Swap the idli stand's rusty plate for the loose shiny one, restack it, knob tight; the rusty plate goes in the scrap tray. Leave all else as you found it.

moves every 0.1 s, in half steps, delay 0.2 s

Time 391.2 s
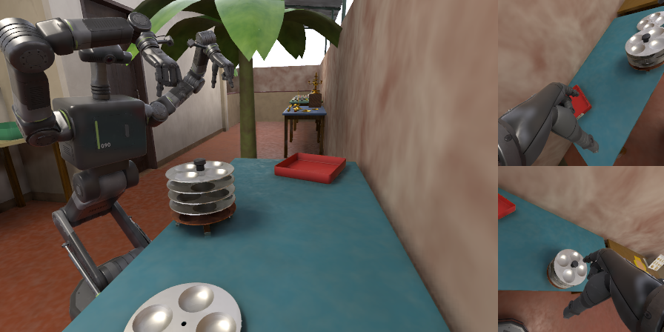C517 R438504468500600500580500440072t515488623i516605624m506544575r490540566l479539560e364473427 L473500552500600499426501567072t515512623i516395624m506456575r490460566l479461560e427496627

L517520512498530494500e514538509
L518522511497534492500e516542508
L522524509494538492500e519546506
L526528505494542489500e522550503
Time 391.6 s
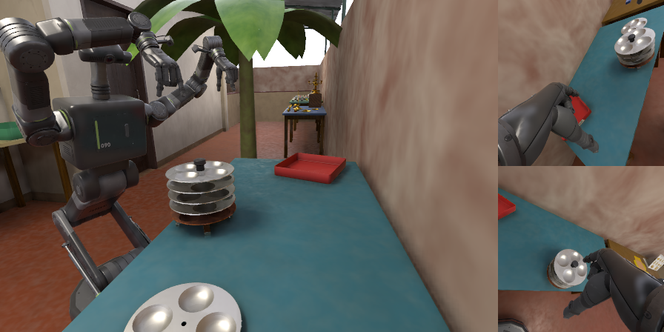C517 R438504468500600500580500440072t515488623i516605624m506544575r490540566l479539560e364473427 L477504555503600498441503581072t515512623i516395624m506456575r490460566l479461560e430503629

L528532501493544488500e524550499
L529534496492546483500e528554497
L529534489490548480500e530554493
L530536480488552477500e533554488
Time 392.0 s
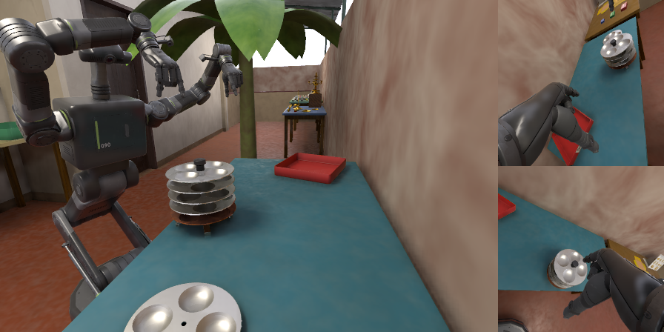C517 R438504468500600500580500440072t515488623i516605624m506544575r490540566l479539560e364473427 L483511555509599491468511594072t515512623i516395624m506456575r490460566l479461560e435513629

L533540471485554474500
L534538462485556469500
L531536452484556465500
L529534441483554463500e544550465
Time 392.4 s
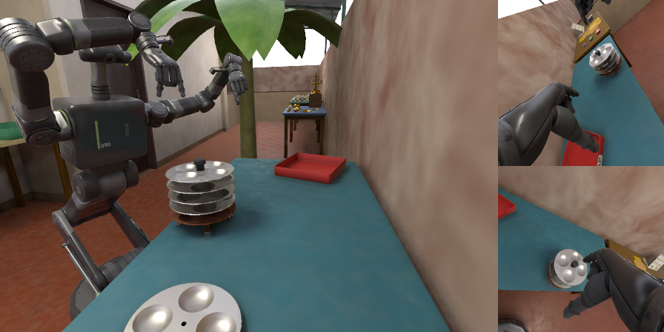C517 R438504468500600500580500440072t515488623i516605624m506544575r490540566l479539560e364473427 L490519550520595477507522597072t515512623i516395624m506456575r490460566l479461560e441524626

L527530432479556461500e543546461
L524526422476554458500e544540455
L521522407473554458500e548538444
L517522385471548474500e557538425
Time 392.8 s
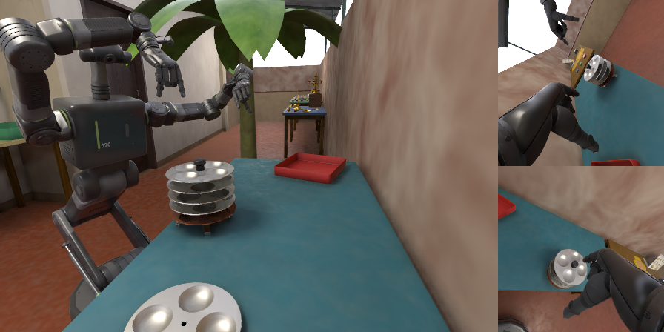C517 R439504468500600500580500440072t515488623i516605624m506544575r490540566l479539560e364473427 L497525537530584455549527583072t515512623i516395624m506456575r490460566l479461560e451534617

L507516372476534508500e564534402
L497510365487520537500e564526388
L482502366500516547500e556512384
L468500367511518549500e550502376
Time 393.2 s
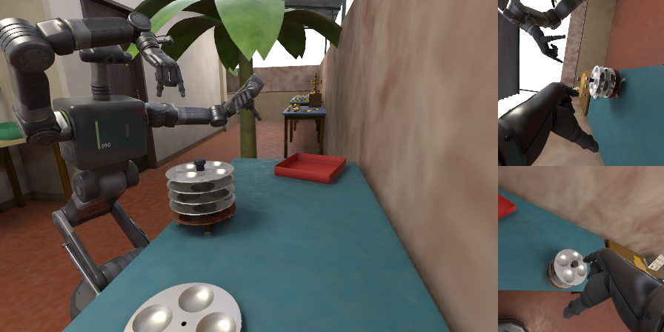C517 R439504468500600500580500440072t515488623i516605624m506544575r490540566l479539560e364473427 L500529513520572433572536559072t515512623i516395624m506456575r490460566l479461560e463540599

L452504376523520545500e539498371
L439514391535520541500
L430518400543520535500
L436514403541518525500
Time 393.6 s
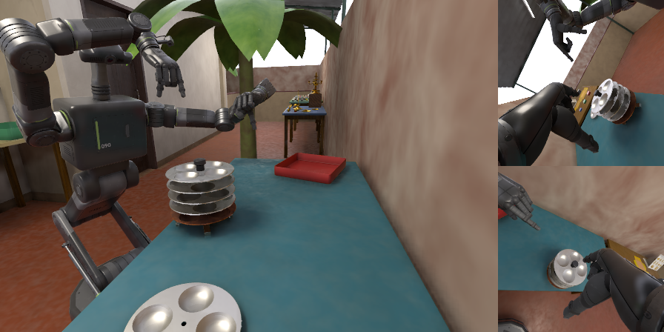C517 R439504468500600500580500440072t515488623i516605624m506544575r490540566l479539560e364473427 L492531487486580441564553556072t515512623i516395624m506456575r490460566l479461560e471540573

L446506398534516509500
L456500398526514498500e493454383
L460496403522514489500e484442392
L462492411518512484500e477438402
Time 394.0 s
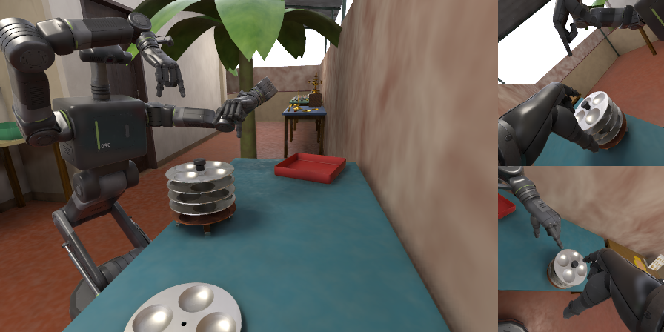C517 R439504468500600500580500440072t515488623i516605624m506544575r490540566l479539560e364473427 L480534468468589467564546561072t515512623i516395624m506456575r490460566l479461560e472533549

L461490421517510482500e470440410
L463488433516508481500e465444419
L464486442517506480500e459446425
L466484451514504479500e463448433
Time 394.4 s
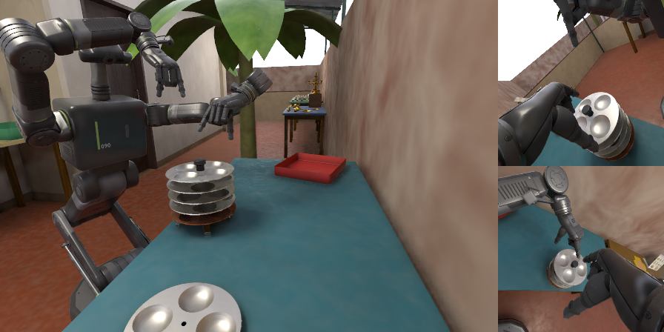C517 R438504468500600500580500440072t515488623i516605624m506544575r490540566l479539560e364473427 L472534451475595482573531560072t515512623i516395624m506456575r490460566l479461560e466521530

L469486458513502480500e464456445
L475484466511502482500e461460451
L478484474510502483500e465462459
L480484480508502484500
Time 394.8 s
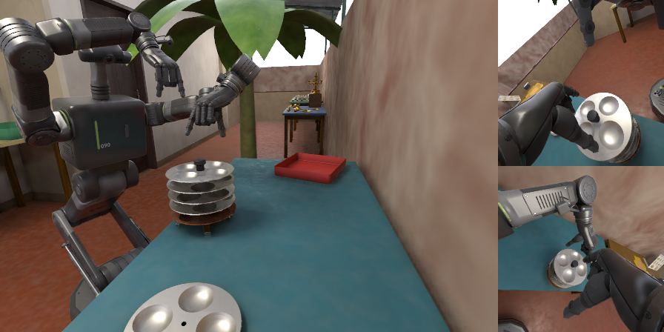C517 R438504468500600500580500440072t515488623i516605624m506544575r490540566l479539560e364473427 L467531441488599493578514561072t515512623i516395624m506456575r490460566l479461560e459512518

L485486484506500488500
L489488488506500491500
L491492494502500493500
L493494498501500494500
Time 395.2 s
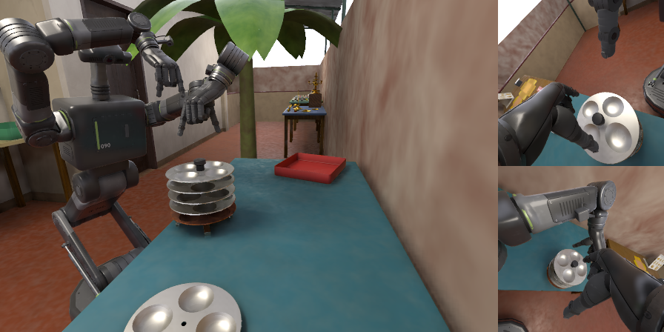C517 R438504468500600500580500440072t515488623i516605624m506544575r490540566l479539560e364473427 L464529437497600499580503560072t515512623i516395624m506456575r490460566l479461560e453506512

hold
hold
hold
L497498502
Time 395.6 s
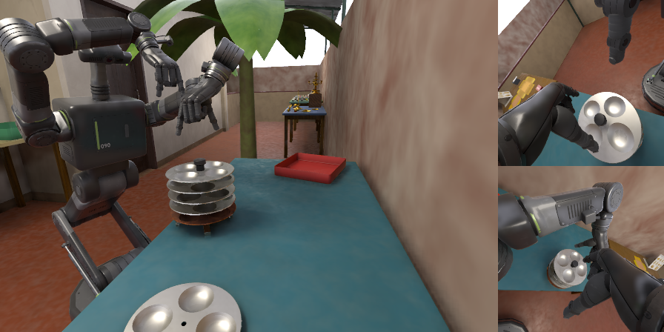C517 R438504468500600500580500440072t515488623i516605624m506544575r490540566l479539560e364473427 L464528436500600500580500560072t515512623i516395624m506456575r490460566l479461560e452506512

R497500500 Lt500497501i500502501
R495506486 L497504502t500495502i500505502m500500499r500500499l500500499
R491514467502500499500 L497510502t500498500i500502500
R486526438503500498500t500506502i500494502m500500499r500500499l500500499 L497512502t500498500i500502500
R481536417505500496500t500502501i500498501 L496512501t500493502i500506502m500500499
R477544402506500495500t500504501i500496501 L496512501t500496501i500499500m500500501
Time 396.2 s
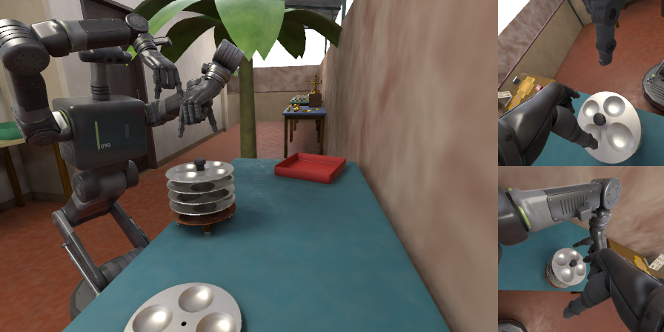C517 R437507461501600501580500440071t515489623i516604624m506544574r490540566l479539560e361476421 L463530437500600500580500560065t515508624i516401626m506456574r490460566l479461559e454507513

R476544401506500495500t500501500i499500500 L497512502t500494500i500500499m500500501
R476546401505500496500 L498510504t499498499i499499499
R477546402505500496500m500500501e437552442 L498512504t499498499i499502499
R478546400504500495500t500505502i500496501m500499500 L498512504t500496500i500504500
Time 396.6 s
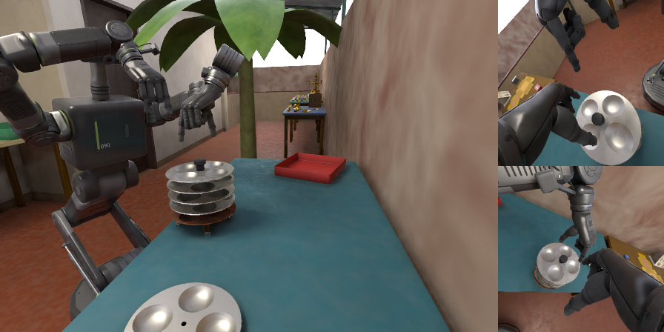C517 R433517441503600505580500440065t515492624i515600625m506544574r490540566l479539559e350486407 L463533436500600500580500560057t515502625i515403626m506456575r490460566l479461559e455509515

R478544400504500495500t499501500i500499500 L498512504t500495500i500504500
R477544402505500496500t500503501i501497501 L498514504t500495500i500505500
R477544402505500496500t500508502i500492502m500500497r500501498l500500498 L500514503t500495500i500504500
R480544403505500496500t500499500i500499500m500501500r500500501l500500501 L500514503t500495500i500504500
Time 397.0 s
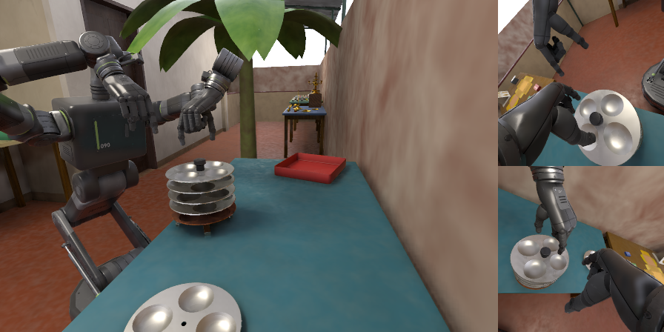C517 R429527421507599509580500440061t515495625i515599626m506543574r490540566l479539559e336498397 L463536437500600500580500561051t515497624i515407626m506456575r490460566l479461559e457511516

R479546401505502496500t500504501i500495501m500501500r500500499l501500500 L498514504t500495500i500504500
R478544404505502496500t500495498i500506498m500500502r500500501l500500501e446544485 L498516504t500496500i500504500
R477544402504500495500t500499499i500504498e450538490 L498518504t500496500i500504500
R478542404504500495500i500505498r500500501 L498522504t500496500i500505500
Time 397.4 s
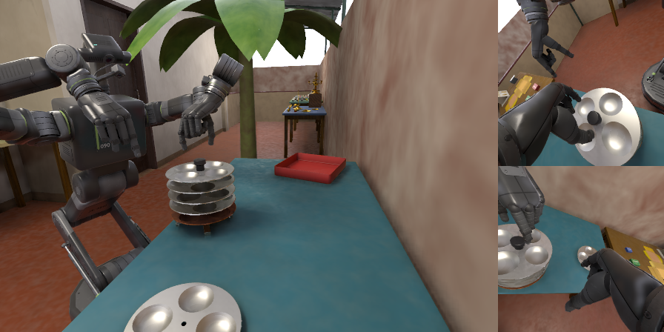C517 R424536400509599513580501440055t515498626i515592627m506544573r490540565l479539559e325508392 L463539436500600500580500560043t515492624i515413626m506456575r490460566l479461559e458513517

R482540412505500496500t500502499i500504498 L498522504t500496500
R485532429505500496500i500504498 Li500505500
R490520453i500504498 L500502503t500496500i500505500m500500499
R493508478t500502500i500507498 Lt501500500i500502500
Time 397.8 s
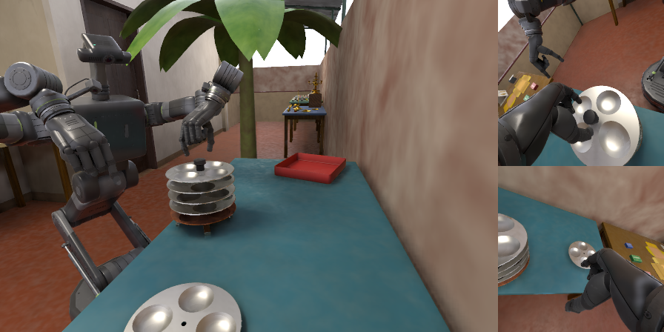C517 R421545382512598517580501440055t515498624i515593627m506543574r490540566l478539559e318515391 L463543436500600500580500561036t515487624i515418626m506456575r490460566l479461559e459516518

Rt500509501i500499500m500500499r500500499l501500499 Lt500495500i500505500
Rt500499500i500504498m500501500r499500500l501500500 Lt500501500i500499500
Ri500504498m500500501r500500501 Lm500500501
Rm500500501r500500501l500500501
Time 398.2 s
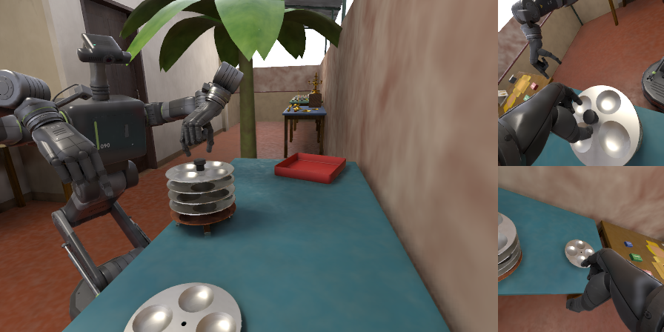C517 R420546379512598517580500440049t515503625i515591628m506543574r490540566l479539559e317516391 L463543437500600500580500561030t515484624i515422626m506456574r490460566l479461559e459516518

Rt500498500i500505498
Ri500505498
R500494507 L499496506
Rt500507501i500502500m500500499r500500499l500500499
Rt500516501i500494501m500500497r500500497l500500497 L499496506
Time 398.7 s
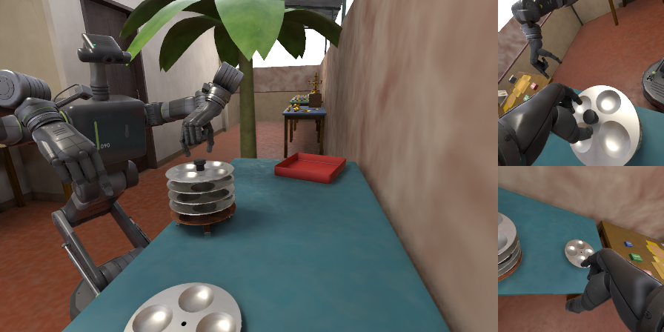C517 R420546379512598517580500440055t515498624i515593627m506543575r490540567l479539560e317516391 L463543437500600500580500560034t515487624i515420626m506456575r490460566l479461559e459516518

Rt500522500i500486501l501500497
Ri500486501m500500497r500500497
Rt500486499i500511497m500500502r500500502l500500502
Rt500485499i500513497r500500502l500500502 L500504503t500498500i500502500
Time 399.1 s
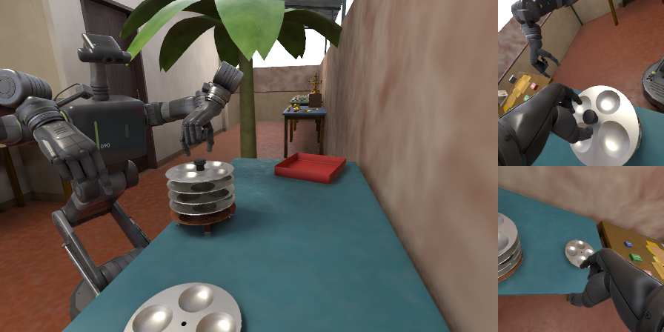C517 R420546379512598517580500440029t515518625i515581628m506544572r490540564l479539557e317516391 L463543437500600500580500560034t515487624i515420626m506456575r490460566l479461559e460516518

Rt500482499i500512497 L500516503t500492499i500508499m500500498
Rr500500501l500500501 L498528501501498502500t500496500i500504500m500500499e502510499
L501534502t501491499i501508499
L500528503t500501500i500500501m500500501
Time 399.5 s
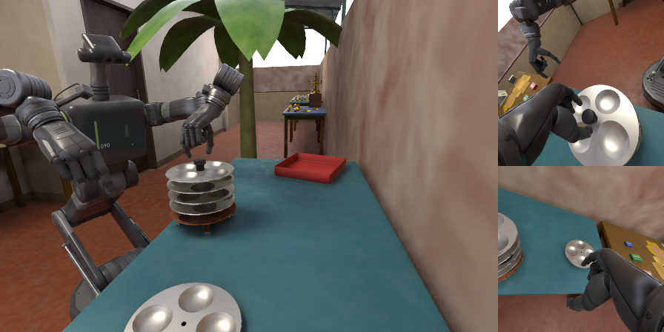C517 R420546379512598517580500440054t515500624i515595625m506544574r490540566l479539559e317516391 L463546437500600500579500561026t515481624i515425625m506456573r490460566l479461559e460517519

Lt500496500i500505500
Lt499493500
Li500506500
Lt500501500i500505500
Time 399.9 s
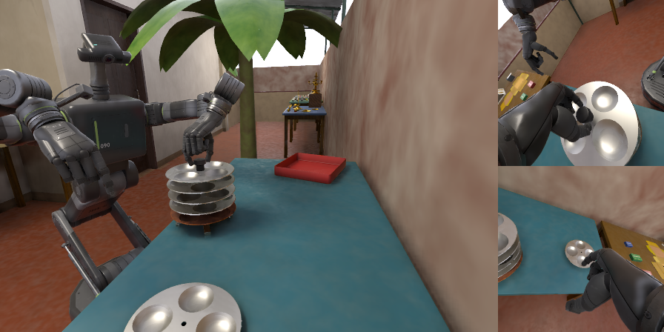C517 R420546379512598517580500440056t515498624i515595625m506544574r490540566l478539559e317516391 L463550436499600501579500561020t515477624i515429625m506456574r490460566l479461559e461519519

Lt501492498i501510498m500500499
Lt502478494i503522493m500500497r500499498l500500498
Lt504465487i505533486r500500497
Lt504465487m500500497r500500497l501500497
Lt504464486i505534485m500500497r500500497
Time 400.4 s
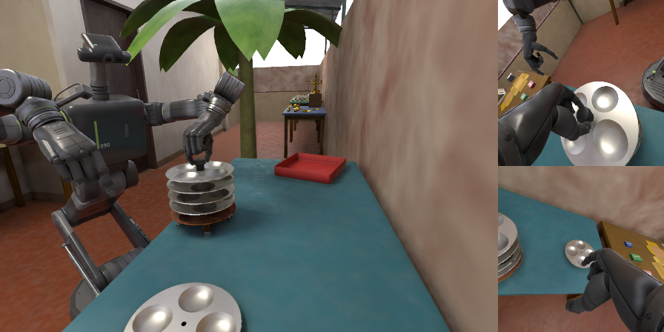C517 R420546379512598517580500440056t515498624i515595625m506544574r490540566l478539559e317516391 L463550436499600501579500561017t515476624i516432625m506456572r490460565l479461558e461519519

L500500503500496500500m500500497r500500497l501499498
L500502503500488500500m500500497r500500497l501499498
L500504503499458498500m500500497r500500497l500500498
L500504503499422498500m500500497l500500498e539496579
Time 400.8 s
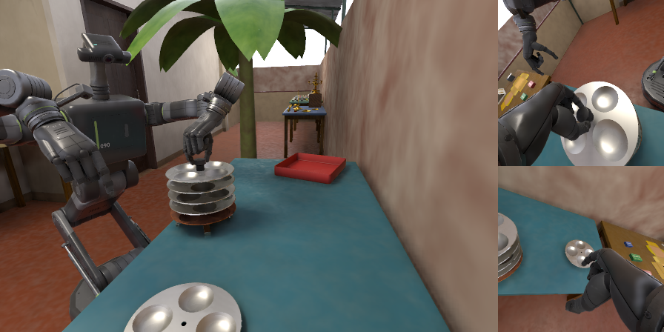C517 R420546379512598517580500440056t515498624i515595625m506544574r490540566l478539559e317516391 L463550436499600501578500563016t514475624i516432625m506456569r490460561l479460555e461519520

L501504504500402500500i505533486m500500497r500499497l500500498
L500504503500398500500
L500502503500400500500t506466487i505533486m500499498l500499498
L500502503498402501500t506467488i506531488m500499498r500499499e497442530
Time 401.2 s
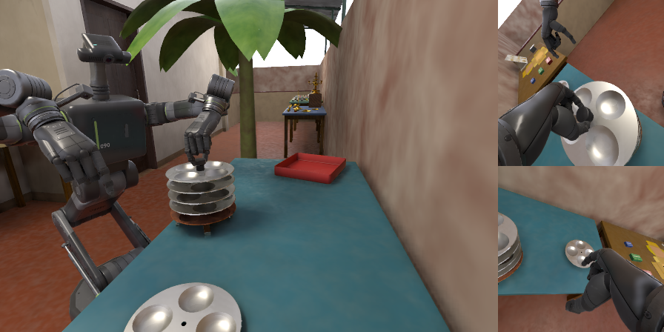C517 R420546379512598517580500440056t515498624i515595625m506544574r490540566l478539559e317516391 L463550437500600501536500593016t514474624i515432625m506456565r490459558l479460553e467516535

L501502504498402501500t505469488i505530488
L501502504500400500500t505469489i505529489r499499499l500499499
L500502503500400500500t504470489r499499499
L497502502502394499500t507467487i500533485r500498499e461450447
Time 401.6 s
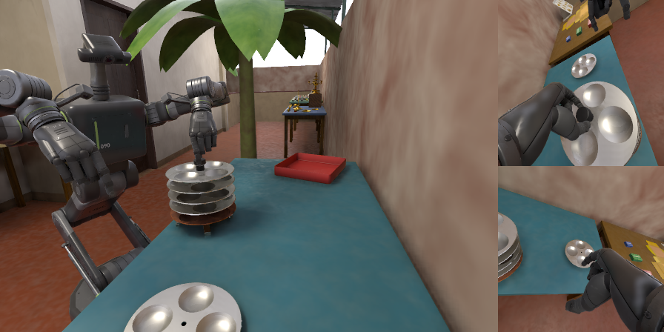C517 R420546379512598517580500440056t515498624i515595625m506544574r490540566l478539559e317516391 L463550437499600500470500595016t514474624i520432626m506455563r490458557l478459551e466504538

L500502503502386499500i505532486
L501500504502380499500t506468488i506531487r500499500e439464411
L500500503500378497500i504530488
L500498503500380497500
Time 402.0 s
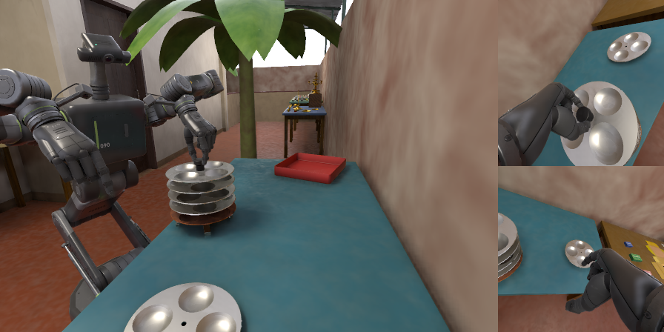C517 R420546379512598517580500440056t515498624i515595625m506544574r490540566l478539559e317516391 L463550436499600500413499549016t514474624i516432625m506455563r490457556l478458550e456496525

L498496501500382497500t504471490i503528490e444546397
L498498501500412500500t505488497i491514495
L500498503500454500500t507502501i489498500e479534458
Lt506502501i494498500
